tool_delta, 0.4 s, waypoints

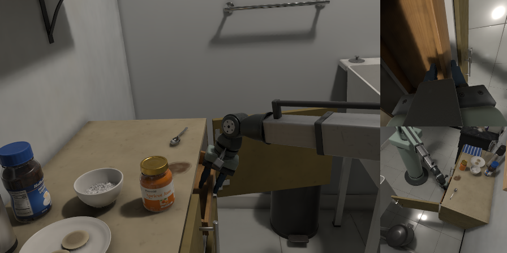R 10 590 875, -40 91 5, 91 41 -11, 36. Camera 1277, -3 41 91, 100 8 0

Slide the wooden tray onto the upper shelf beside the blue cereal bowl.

R500504447499499500540
